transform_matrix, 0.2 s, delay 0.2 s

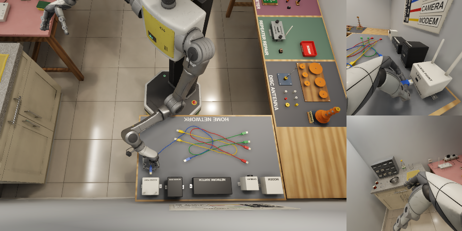R 492 -339 435, 65 42 -63, 48 -87 -8, 104, tips 9 -10 133, 25 112 135, 7 113 135, -11 113 131. L 610 417 35, 50 44 -74, 66 -75 1, 1, tips 18 -39 122, 19 -64 124, 7 -49 67, -11 -47 60. Base. Camera 614 568 1277, -25 -22 -94, -71 71 2
right matrix: 0.583 0.484 0.653 0.492 0.249 -0.871 0.423 -0.339 0.773 -0.084 -0.628 0.435; gripper: 0.104; thumb: 0.009 -0.010 0.133; index: 0.025 0.112 0.135; middle: 0.007 0.113 0.135; ring: -0.011 0.113 0.131
left matrix: 0.556 0.661 0.504 0.610 0.495 -0.750 0.439 0.417 0.668 0.005 -0.744 0.035; gripper: 0.001; thumb: 0.018 -0.039 0.122; index: 0.019 -0.064 0.124; middle: 0.007 -0.049 0.067; ring: -0.011 -0.047 0.060
base: 0.000 0.000 0.000

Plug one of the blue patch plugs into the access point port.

right matrix: 0.582 0.484 0.653 0.492 0.251 -0.871 0.423 -0.339 0.774 -0.082 -0.628 0.435
left matrix: 0.552 0.648 0.525 0.619 0.458 -0.762 0.458 0.430 0.696 -0.013 -0.718 0.036; gripper: 0.000; thumb: 0.018 -0.051 0.118; index: 0.021 -0.051 0.118; middle: 0.007 -0.048 0.068
